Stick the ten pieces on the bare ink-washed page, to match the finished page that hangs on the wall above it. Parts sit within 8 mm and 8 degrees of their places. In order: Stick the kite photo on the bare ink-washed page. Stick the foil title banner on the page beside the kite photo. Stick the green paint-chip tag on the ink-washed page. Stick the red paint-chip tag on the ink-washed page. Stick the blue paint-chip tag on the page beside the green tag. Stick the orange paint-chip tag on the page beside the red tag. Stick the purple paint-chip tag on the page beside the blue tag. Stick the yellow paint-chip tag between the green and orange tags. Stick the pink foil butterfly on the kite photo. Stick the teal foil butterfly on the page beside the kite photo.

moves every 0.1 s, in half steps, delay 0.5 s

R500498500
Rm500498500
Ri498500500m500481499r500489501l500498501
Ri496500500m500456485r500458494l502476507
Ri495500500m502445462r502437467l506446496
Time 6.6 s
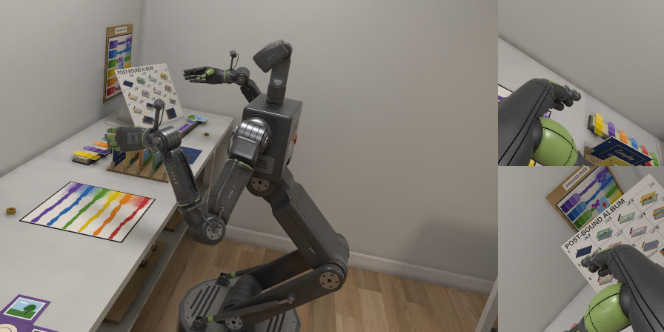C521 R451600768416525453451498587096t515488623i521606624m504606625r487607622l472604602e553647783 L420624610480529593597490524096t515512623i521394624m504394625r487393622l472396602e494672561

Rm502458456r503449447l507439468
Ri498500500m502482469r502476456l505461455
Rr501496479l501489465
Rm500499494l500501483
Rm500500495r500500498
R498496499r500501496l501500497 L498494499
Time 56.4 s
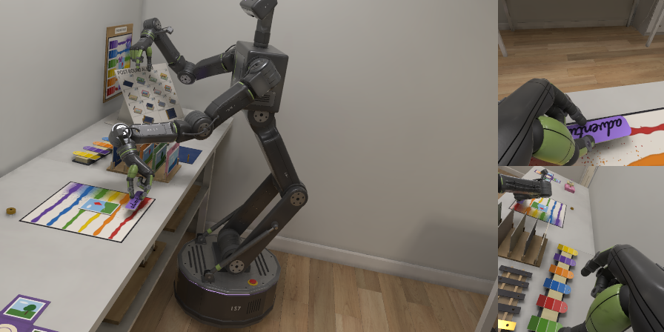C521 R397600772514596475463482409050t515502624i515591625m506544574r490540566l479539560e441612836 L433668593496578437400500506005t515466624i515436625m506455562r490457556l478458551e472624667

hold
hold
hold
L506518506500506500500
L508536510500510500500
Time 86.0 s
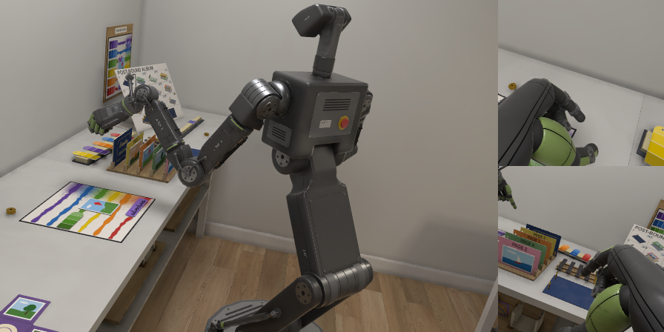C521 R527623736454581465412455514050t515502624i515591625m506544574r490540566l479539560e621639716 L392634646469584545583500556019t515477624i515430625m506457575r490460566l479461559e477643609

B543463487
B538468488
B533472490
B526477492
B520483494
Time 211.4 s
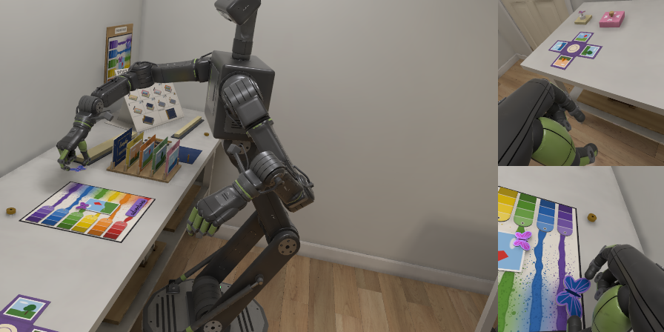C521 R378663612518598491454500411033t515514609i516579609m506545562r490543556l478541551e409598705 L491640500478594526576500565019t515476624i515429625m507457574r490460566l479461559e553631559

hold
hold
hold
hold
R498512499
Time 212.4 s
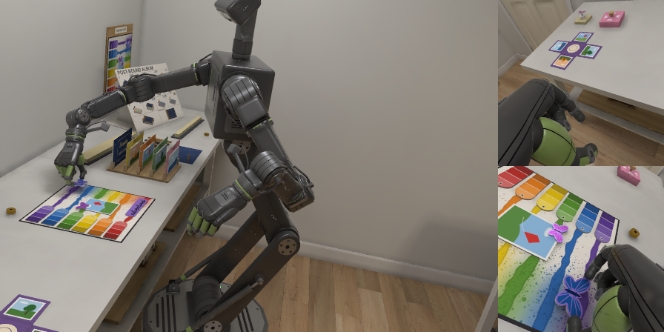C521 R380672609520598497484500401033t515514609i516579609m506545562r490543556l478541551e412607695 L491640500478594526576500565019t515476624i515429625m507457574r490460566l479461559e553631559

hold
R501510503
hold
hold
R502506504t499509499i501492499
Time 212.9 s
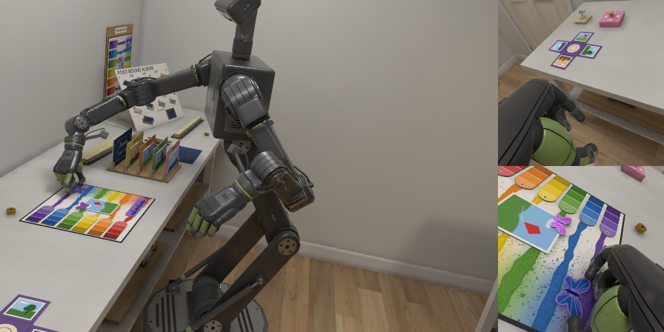C521 R380678608519598497485500401033t515514609i516579609m506545562r490543556l478541551e413609693 L491640500478594526576500565019t515476624i515429625m507457574r490460566l479461559e553631559

R502502504t500503500i501497500
R501500503t500499502i500501502
R501496503t500496504i500503505
R502484504i499503505
R502476501t499497503
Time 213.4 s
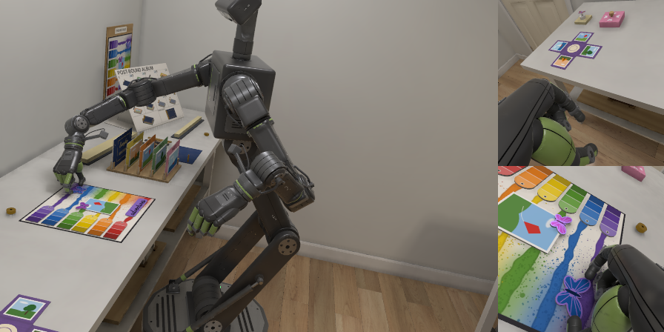C521 R380678608519598497485500401033t515514609i516579609m506545562r490543556l478541551e413609692 L491640501478594526576500565019t515476624i515429625m507457574r490460566l479461559e553631559

R502478487497500501500t500499501m500500502r500499501l500499501
R502488472494500501500m500499506r500497503l501498503
R502498472494500501500m500498507r500498506l501498505
R501506481m500499507
R501512491t500501500m500500506r500500503
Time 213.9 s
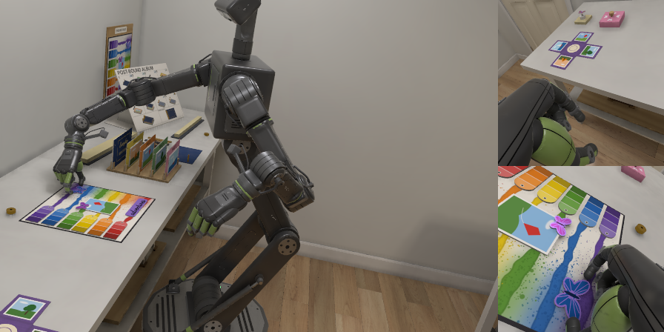C521 R380677608519598497485500401038t515511612i515582614m506545562r490543556l478541551e412608693 L491640500478594526576500565019t515476624i515429625m507457574r490460566l479461559e553631559

R501514498r500500502l500500502
R501508503r500500502
Rr500500502l500500502
R502508501t499500501r500500502l500500502
Rr500500502
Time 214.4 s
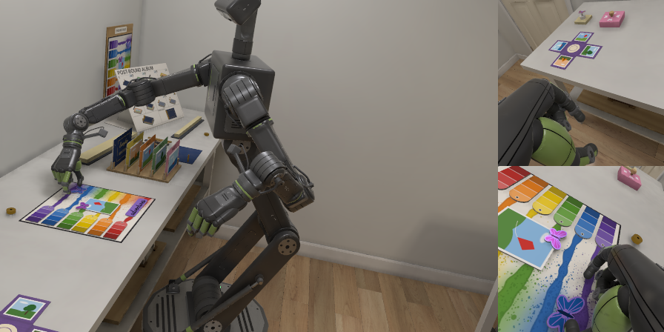C521 R380675602519598494485497401037t515510613i515582614m506543570r490540561l479539555e413609689 L491640500478594526576500565019t515476624i515429625m507457574r490460566l479461559e553631559

R502504501t498500501
R501494503503500499500
R501476503504500498500t498500501
R501450503503500499500e484466513
R503430507t501500500m500500501e479456524
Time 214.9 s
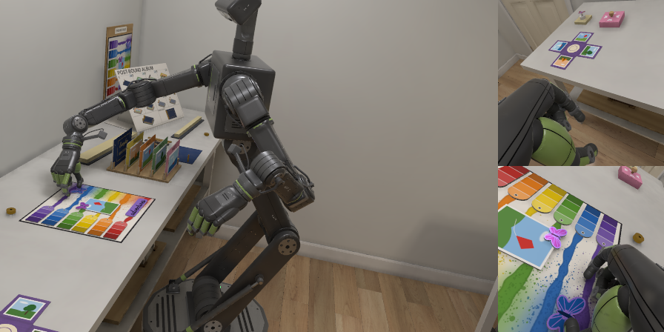C521 R380676602519598495485497401037t516511612i515582614m506543573r490540565l478539558e413609687 L491640501478594526576500565019t515476624i515429625m507457574r490460566l479461559e553631559

R508412510l501500501e478450533
R513404513e480448537
R521402522e483446546
R530414530
R537442535
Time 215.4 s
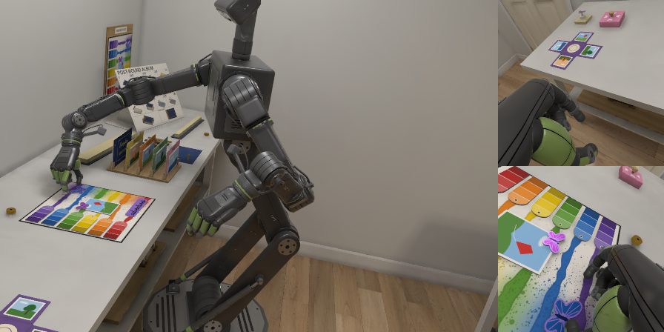C521 R380670602519598497485500401037t514511614i515582614m506543574r490540566l478539559e410603690 L490640500478594526576500565019t515476624i515429625m507457574r490460566l479461559e553631559

R537468535
R523488523
R509494508
hold
hold
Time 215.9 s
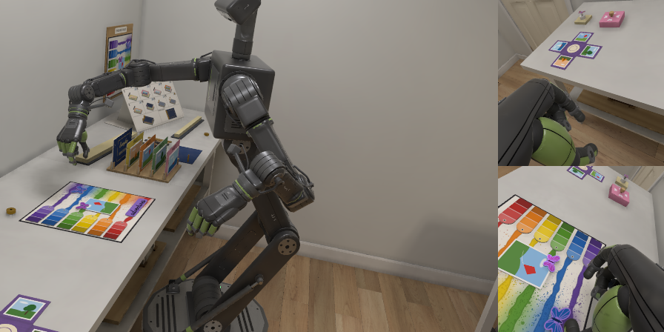C521 R385646607519598497485500401037t515511613i515582614m506543574r490540566l479539560e407591703 L491640500478594526576500565019t515476624i515429625m507457574r490460566l479461559e553631559

hold
hold
hold
hold
hold
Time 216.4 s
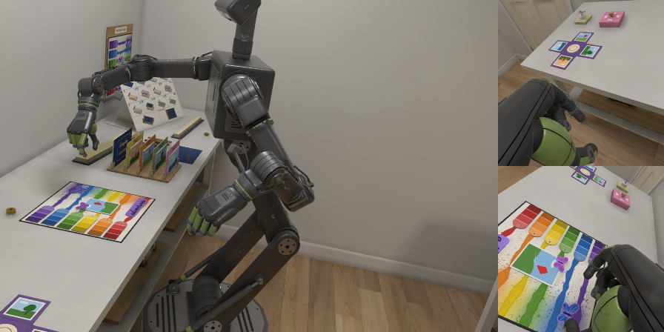C521 R389644611519598497485500401037t515511613i515582614m506543574r490540566l479539560e407590707 L491640500478594526576500565019t515476624i515429625m507457574r490460566l479461559e553631559

hold
hold
hold
hold
hold
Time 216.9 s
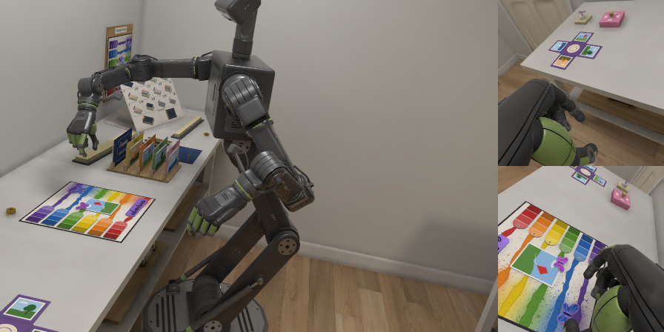C521 R389644611519598497485500401037t515511613i515582614m506543574r490540566l479539560e407590707 L491640500478594526576500565019t515476624i515429625m507457574r490460566l479461559e553631559

hold
hold
hold
hold
hold
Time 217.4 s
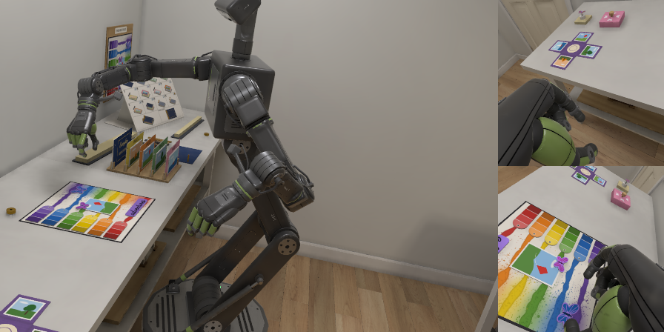C521 R389644611519598497485500401037t515511613i515582614m506543574r490540566l479539560e407590707 L491640500478594526576500565019t515476624i515429625m507457574r490460566l479461559e553631559

done
